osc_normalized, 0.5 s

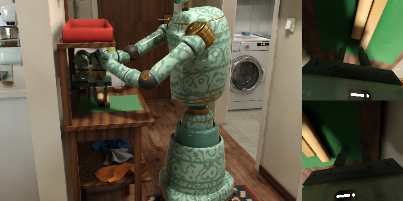R 628 -59 801, 1 1 -100, 100 0 1, 41. L 543 90 829, 0 0 -100, -100 -1 0, 37. Base. Camera 572 1622 1324, -17 -93 -31, -98 18 0

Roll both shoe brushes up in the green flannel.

[0.003, 0.000, -0.006, -0.001, 0.000, 0.014, 0.31, 0.301, -0.016, -0.005, -0.003, -0.005, 0.001, 0.38, 0.000, 0.000, 0.000]
